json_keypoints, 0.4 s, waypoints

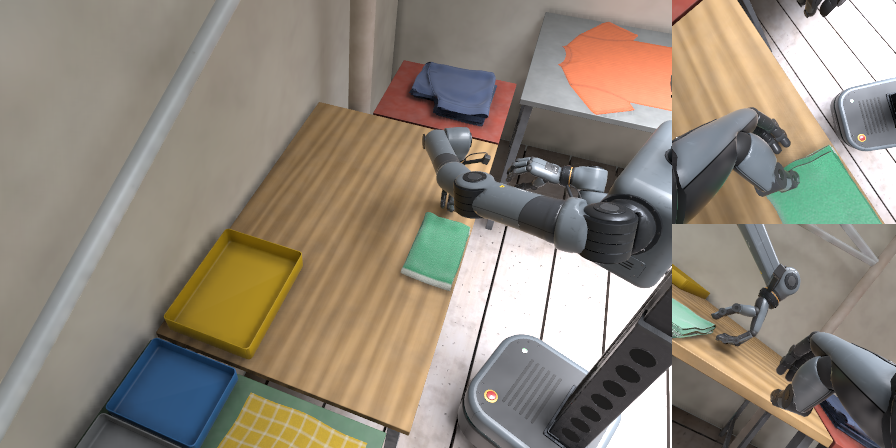R 418 -212 79, 62 18 -77, 73 23 64, 23, tips 17 27 124, 25 67 124, 6 67 125, -14 67 121. L 512 -14 53, -33 59 -74, -28 68 68, 37, tips 17 -20 124, 26 -73 125, 6 -73 125, -15 -73 121. Base. Camera 31 1042 1234, 45 -49 -75, -74 -67 0
{"right": {"points": [344.1, -232.8, 170.4, 402.6, -216.4, 64.7, 434.0, -206.8, 92.3], "thumb": [17.1, 27.3, 123.5], "index": [25.3, 66.6, 124.5], "middle": [5.6, 66.8, 124.5], "ring": [-14.4, 66.8, 121.1]}, "left": {"points": [551.7, -84.9, 141.7, 504.1, 5.5, 72.6, 520.2, -33.2, 34.2], "thumb": [16.6, -19.9, 123.7], "index": [25.9, -73.0, 124.5], "middle": [5.6, -73.4, 124.8], "ring": [-14.9, -73.2, 121.1]}, "base": [0.0, 0.0, 0.000]}

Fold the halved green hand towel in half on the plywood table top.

{"right": {"points": [344.1, -232.8, 170.4, 402.4, -216.4, 64.6, 434.2, -206.7, 92.5], "thumb": [17.0, 27.2, 123.5], "index": [25.1, 66.6, 124.5], "middle": [5.6, 66.7, 124.5], "ring": [-14.8, 66.8, 121.1]}, "left": {"points": [557.2, -97.5, 179.1, 509.5, -7.5, 109.7, 525.3, -46.4, 71.5], "thumb": [16.7, -20.0, 123.7], "index": [26.0, -73.1, 124.5], "middle": [5.6, -73.5, 124.8], "ring": [-14.7, -72.7, 121.4]}}
